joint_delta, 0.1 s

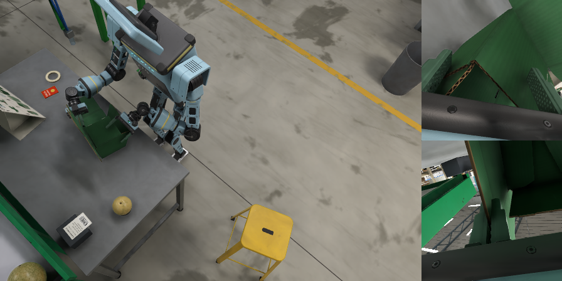R joints 29 8 2 87 87 -71 107, 523 -126 107, 39 91 -12, -92 39 7, 2. L joints 26 20 -52 129 -28 -72 88, 434 64 136, 90 -15 -40, 12 -81 58, 100. Torso joints 479. Base. Camera 772 908 1647, -40 -25 -88, -67 74 9

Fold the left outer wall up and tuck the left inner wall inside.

R489497500512501504475498 L539481514476566467463499 B500500500
